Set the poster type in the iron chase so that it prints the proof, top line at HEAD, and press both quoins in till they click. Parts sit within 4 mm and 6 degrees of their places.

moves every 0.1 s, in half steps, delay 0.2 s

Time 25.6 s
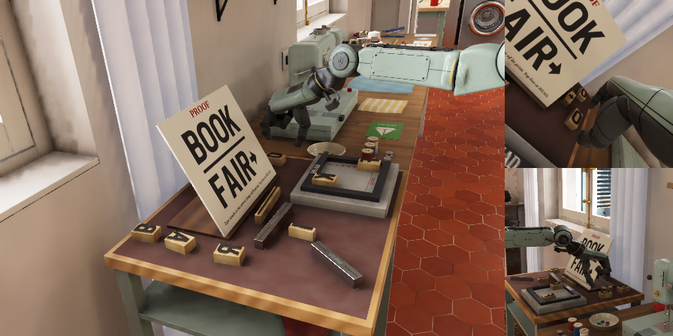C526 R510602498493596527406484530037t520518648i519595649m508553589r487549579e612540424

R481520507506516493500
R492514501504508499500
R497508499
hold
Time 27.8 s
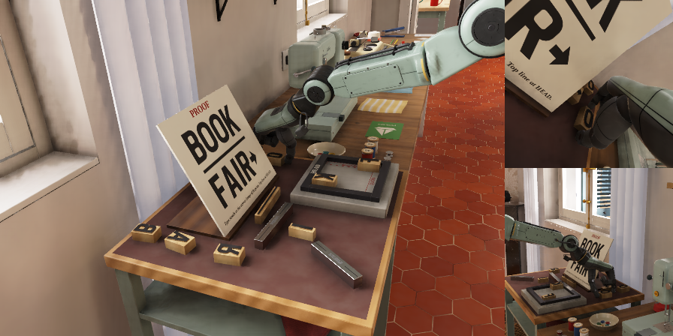C526 R505614501504595531411490544035t519519648i519593650m508553589r487549579e597527429

Rt500503500i500496500
Rt500499500i500500501
Rt501504500i501496500m500500499r500500499
Rt501509499i501491499m500499496r500500496
Rt501512498i501488498
Ri501489498m500500496r500500496
R500490500t501513498i501487498m500500496r500500497
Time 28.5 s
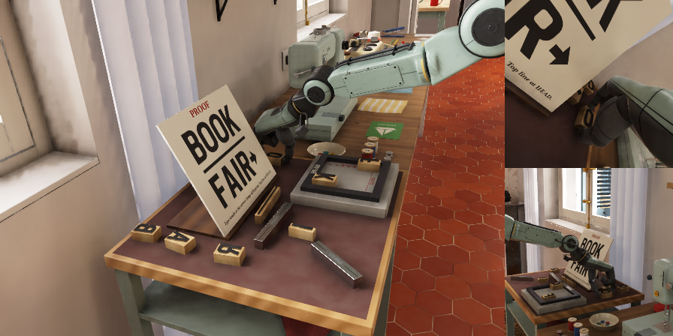C526 R505614501504595531411490544028t519524649i520589650m508552588r487549578e597527429

R500468500i502487498m500500496r500500497
R505458496500498504500m500500496r500501497
R514464486497498514500
R521470481497496519500m500500496r500501497
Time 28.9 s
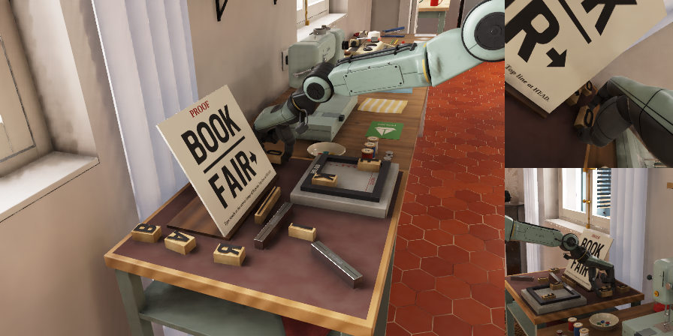C526 R505611501504595531411489544027t519524649i519588650m508552582r487549573e598530427

R521472481497496520500
R525472475494496524500m500501497r500501497
R537478462492494529500
R545480450492492533500
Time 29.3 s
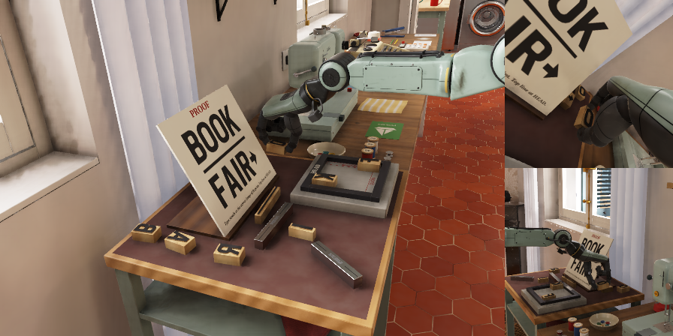C526 R508604497491595529412479542027t519524649i520588650m508552578r487550570e610540421

R555486437492494524500
R562492424496494510500m500501499r500501499
R558500419499496492500
R551504422504500473500
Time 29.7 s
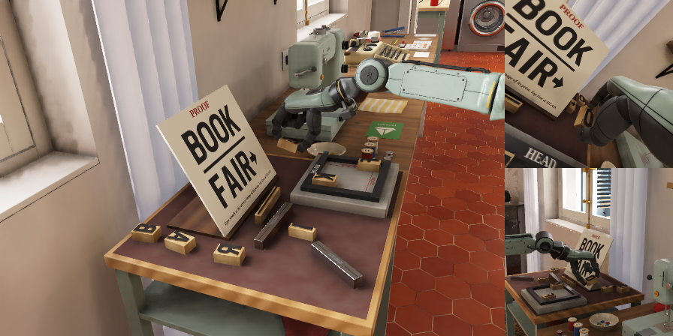C526 R517599486471593523416464540027t519524649i520588650m508553576r487551568e628551411

R544504431509504464500
R537504442511504461500
R529504454509504464500
R519506471506504476500
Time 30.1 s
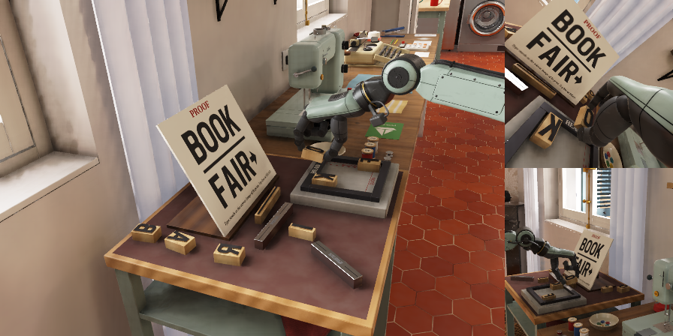C526 R530599470485595526411475538028t519524649i520588650m508554576r487552567e638556399

R509510486
R504508494
R501504497
hold
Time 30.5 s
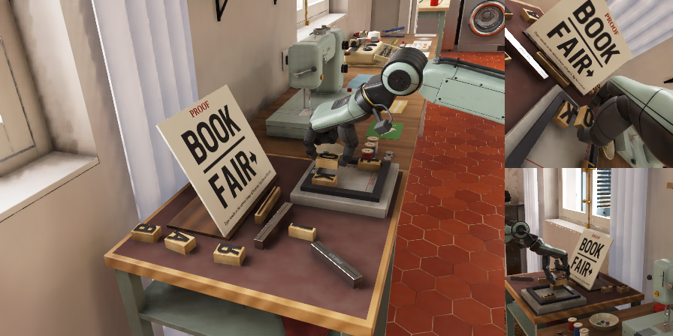C526 R535600463502595531409489540028t519524649i520588650m508554576r487552567e639556396

hold
hold
R503500501503500503500
R505500502504500505500
R507506502502500506500
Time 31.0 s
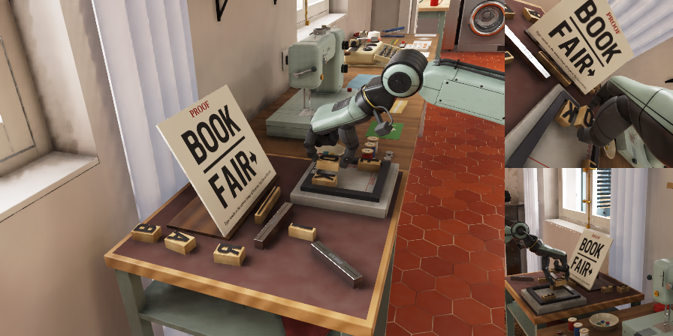C526 R535601462502595531409489540028t519524649i520588650m508554576r487552567e639556396

R504512500502500506500
R503516501
R500518500
R499516498
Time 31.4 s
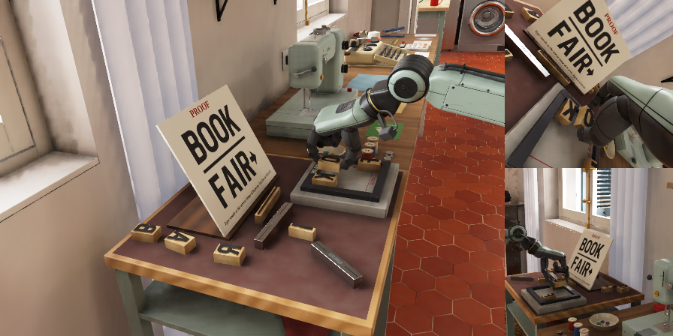C526 R536602463498594533409485539028t519524649i520588650m508554576r487552567e642557395

R499514498
R499512498
R499510496
R499508498
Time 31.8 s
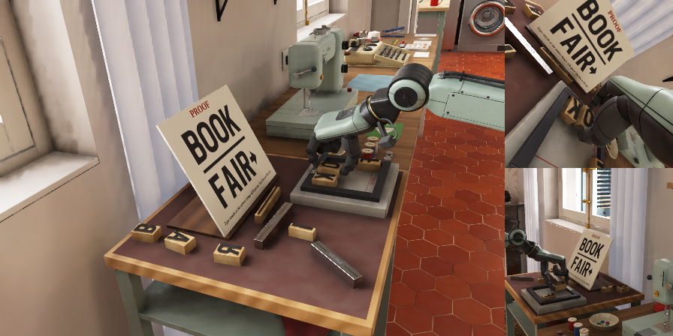C526 R536606463498594533409484539028t519524649i520588650m508554576r487552567e642557395

R500506500
hold
hold
Rt501510499i501491499
